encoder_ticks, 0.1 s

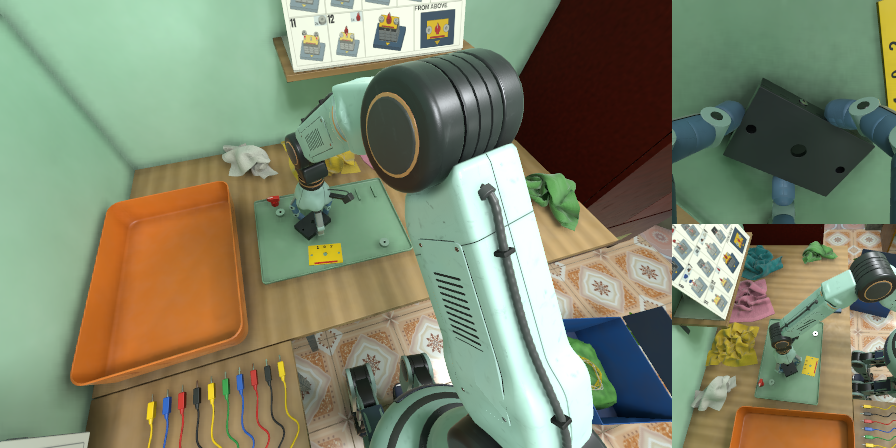R joints -19 33 92 -4 46 -105, 484 176 21, -1 0 -100, -60 80 1, 62, tips 0 -38 146, 34 20 146, -35 20 146. Torso joints 196. Base. Camera 47 197 633, 55 -10 -83, -18 -98 0
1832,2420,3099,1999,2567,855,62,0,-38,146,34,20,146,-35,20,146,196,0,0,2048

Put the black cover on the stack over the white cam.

1832,2400,3098,2000,2588,853,47,0,-30,145,23,14,144,-24,15,143,196,0,0,2048
